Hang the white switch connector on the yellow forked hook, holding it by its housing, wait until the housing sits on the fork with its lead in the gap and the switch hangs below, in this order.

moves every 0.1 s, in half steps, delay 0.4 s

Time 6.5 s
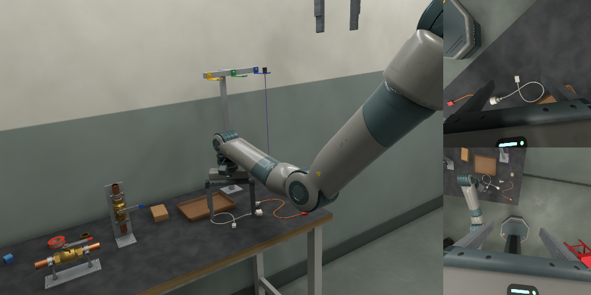C517 R590493503500600500588500547128e668452525 L501637495500600500400500506128e551583427

hold
L503494497
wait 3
L503510500500500500460
L503524500500500500460
L503538500500500503460
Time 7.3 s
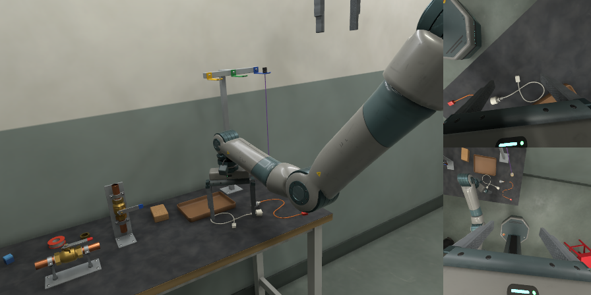C517 R590493503500600500588500547128e668452525 L502637495500600500400500506128e551583427

L503542500500502503460
L503540500500502503461
L501534498
L501524498500500500500
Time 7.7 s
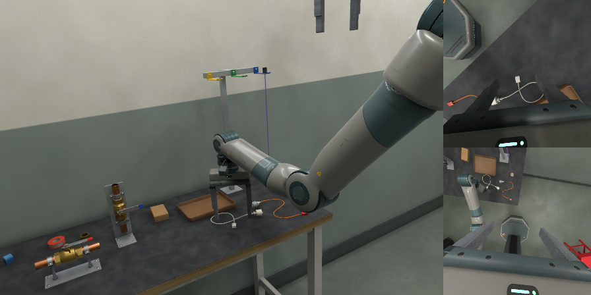C517 R590493503500600500588500547128e668452525 L502638495501600500400501506088e551583427

L501516498
hold
hold
hold
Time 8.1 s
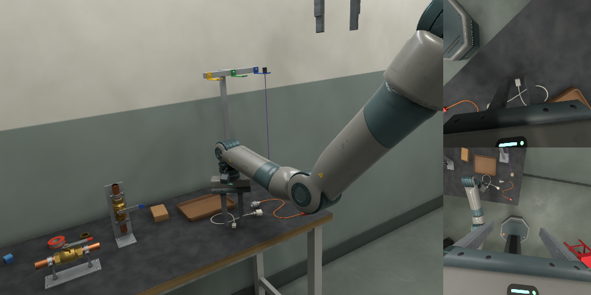C517 R590493503500600500588500547128e668452525 L502645495499600500400499506040e553584427

hold
L501498498500500500460
hold
hold
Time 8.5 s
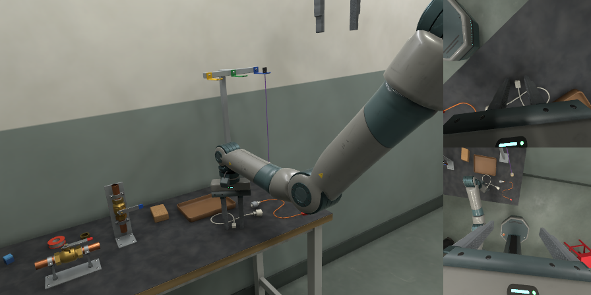C517 R590493503500600500588500547128e668452525 L502647495500600500400500506040e553584427

hold
hold
hold
L503494500
L503486500
